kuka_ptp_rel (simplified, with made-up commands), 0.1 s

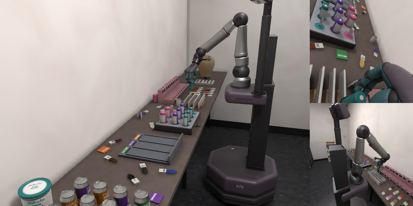R joints 37 6 26 124 46 47 -102, 402 43 170, 0 0 -100, 51 86 0, 18, tips 15 31 124, 24 64 125, 7 63 125, -10 42 56, -22 41 51. Torso joints 562. Base. Camera 42 1848 642, 32 -89 -33, -94 -33 -3

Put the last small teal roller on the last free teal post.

PTP_REL {A1 -2.43, A2 0.14, A3 1.66, A4 -0.48, A5 -0.68, A6 -0.61, A7 1.32}
GRIP(2.7)
